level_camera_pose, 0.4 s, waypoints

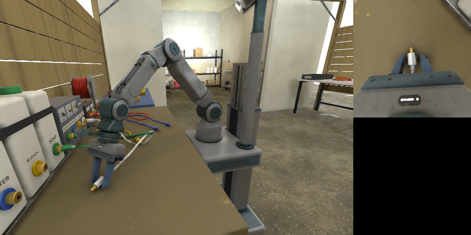R -245 332 404, -20 91 -37, -89 0 46, 42. Base. Camera 350, -1 32 95, 100 3 0
R439583351480591463411500546042 B500500500

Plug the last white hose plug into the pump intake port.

R439583351480591463411500546002
